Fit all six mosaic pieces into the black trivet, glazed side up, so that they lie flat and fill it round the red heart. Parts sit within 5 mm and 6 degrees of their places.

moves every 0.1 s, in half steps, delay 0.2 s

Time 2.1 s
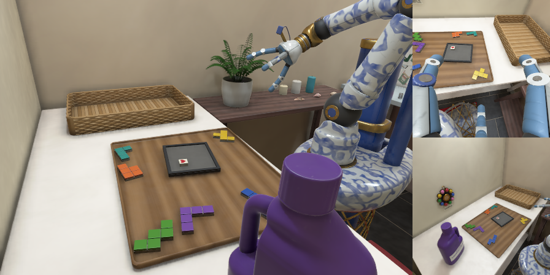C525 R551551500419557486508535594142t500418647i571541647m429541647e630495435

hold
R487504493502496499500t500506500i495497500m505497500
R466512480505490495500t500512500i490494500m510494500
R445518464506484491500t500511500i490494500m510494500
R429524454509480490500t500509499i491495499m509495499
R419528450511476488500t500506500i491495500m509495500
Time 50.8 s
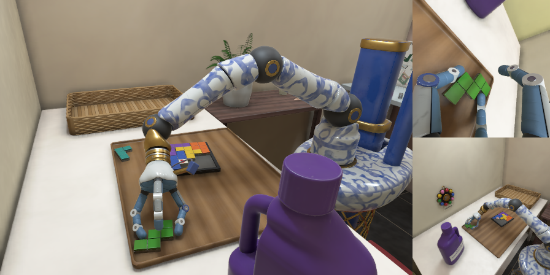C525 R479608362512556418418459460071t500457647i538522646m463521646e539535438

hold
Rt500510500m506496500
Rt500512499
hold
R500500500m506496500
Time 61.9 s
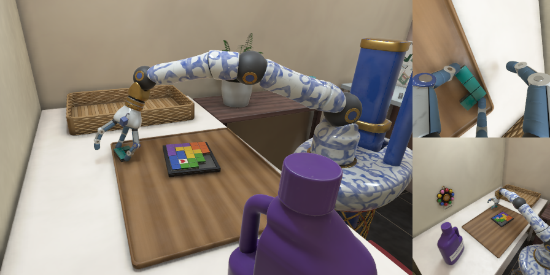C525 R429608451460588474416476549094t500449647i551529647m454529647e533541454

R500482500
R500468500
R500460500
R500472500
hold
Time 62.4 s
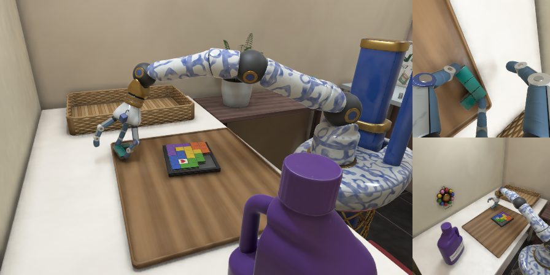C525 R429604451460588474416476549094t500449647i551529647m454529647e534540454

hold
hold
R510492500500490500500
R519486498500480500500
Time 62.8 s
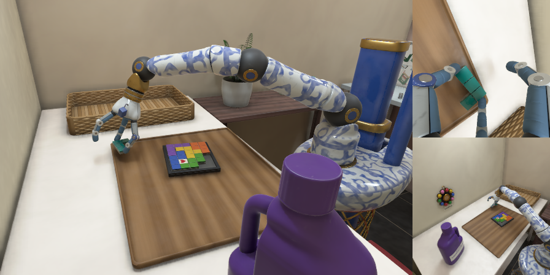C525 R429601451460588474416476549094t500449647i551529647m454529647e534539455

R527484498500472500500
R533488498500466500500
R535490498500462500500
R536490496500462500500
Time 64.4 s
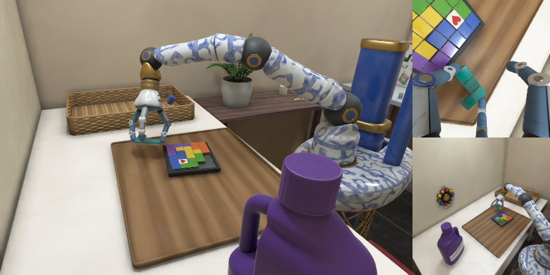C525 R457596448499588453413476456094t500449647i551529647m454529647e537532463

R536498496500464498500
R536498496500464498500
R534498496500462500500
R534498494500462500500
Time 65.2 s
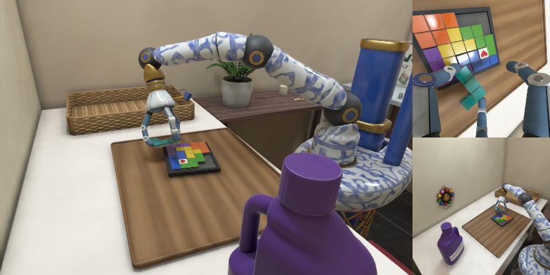C525 R473595447524589460451476416094t500449647i551529647m454529647e538530461

R534500494500464500500
R536500496500464500500
R536500496500462500500e512486476
R536500494502462500500
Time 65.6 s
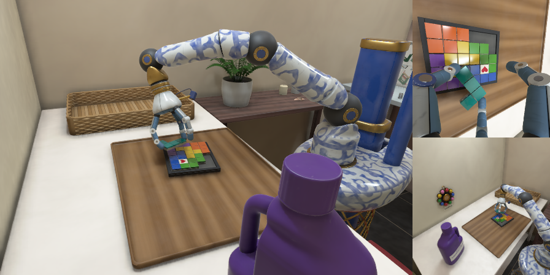C525 R481595446534589468476476406094t500449647i551529647m454529647e540527458

R536502494502462499500
R536502496500462498500
R536502494500462500500
R536502494500464500500
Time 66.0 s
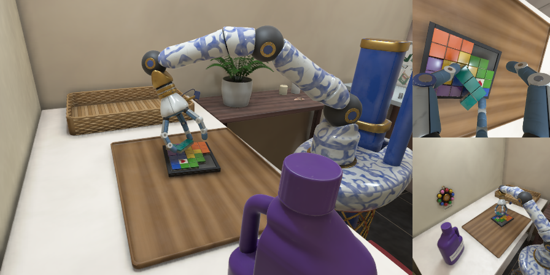C525 R489596445542589480504476403094t500449647i551529647m454529647e543523454

R538504495500464500500
R536506494500462500500
R536506494500462500500
R536506494500464500500
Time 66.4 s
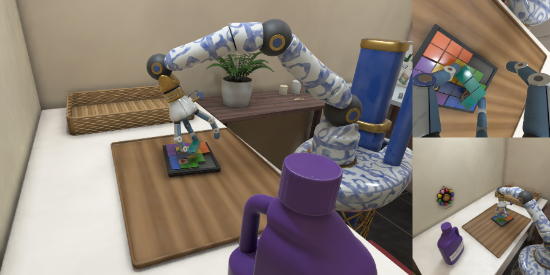C525 R498596445546589492531476408094t500449647i551529647m454529647e547519450

R534508496500466500500
R528512496500470500500
R519514498500480500500
R513514499500488500500
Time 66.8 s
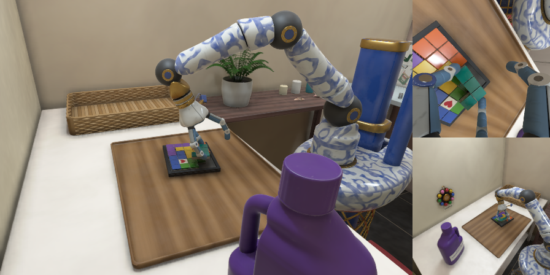C525 R505598444546589505555476420094t500449647i551529647m454529647e553514448

R507508497
R502502499
hold
hold
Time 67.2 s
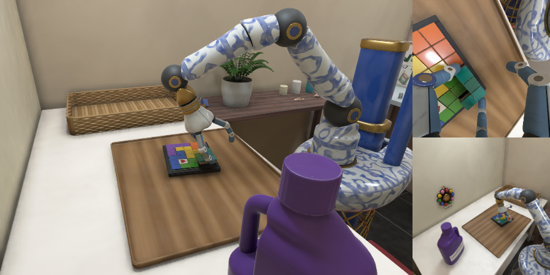C525 R509601444545589510563476427094t500449647i551529647m454529647e554512446

R500502500501500502500
R500506500503500505500
R500508500
R500506500
hold
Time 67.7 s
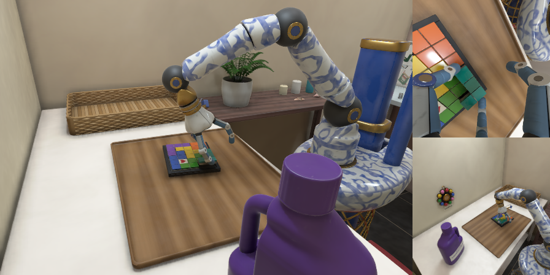C525 R508602444544589511564478426094t500449647i551529647m454529647e555512446

hold
hold
Rt500503500m503496500
R502500500500502500500t500499500m500500501
Ri501501500m499500500
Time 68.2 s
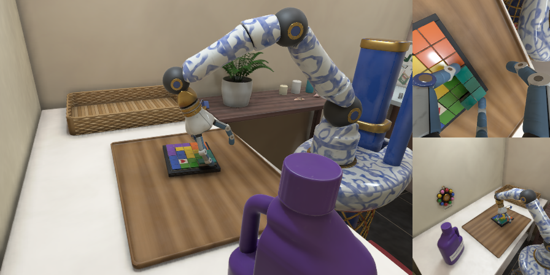C525 R508603444543589511564478426094t500449647i551529647m454529647e555512446

Rt500498500i502501500m499501500
R500498500t500498500i503502500m498501500
R500496500t500497500i503502500
R500490500t500495500i501500500
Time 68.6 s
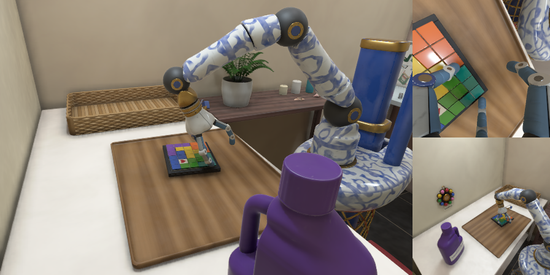C525 R509603444543589511563478426096t500447647i552530647m453530647e555512446

R498480501i499499500m498499500
R494462501i497498500m499499499
R486446497m499499499
R475436494
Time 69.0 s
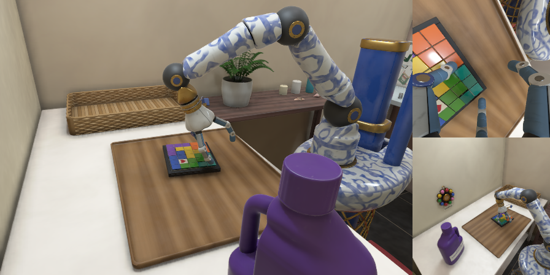C525 R508599444543589511563478426102t500442647i553530647m450530647e555511446

R465432492m499500500
R459440490
R463454491
R479474495
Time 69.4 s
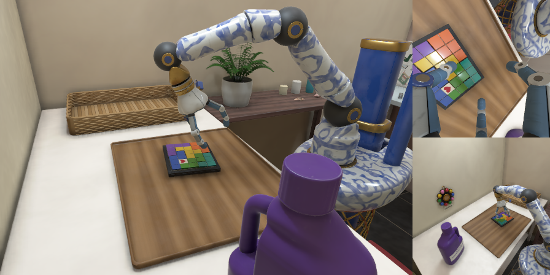C525 R502585442543590511563478426101t500442647i551529647m450530647e555512447

hold
hold
R500500500
hold
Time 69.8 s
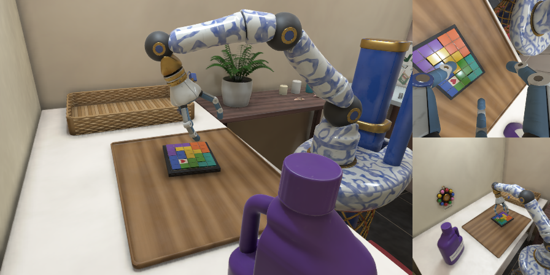C525 R498581442543590511563478426101t500442647i551529647m449530647e551515447

hold
hold
hold
hold
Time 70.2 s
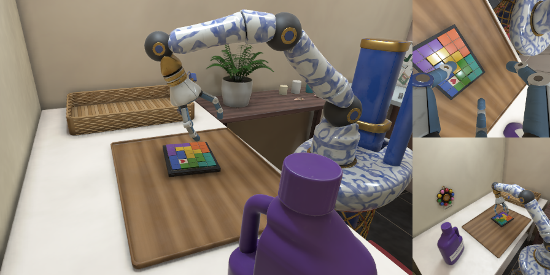C525 R498581441543589511563478426101t500442647i551529647m449530647e551515447

hold
hold
hold
hold
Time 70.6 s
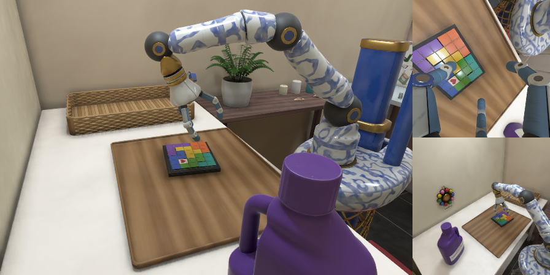C525 R498581441543589511563478426101t500442647i551529647m449530647e551515447

done
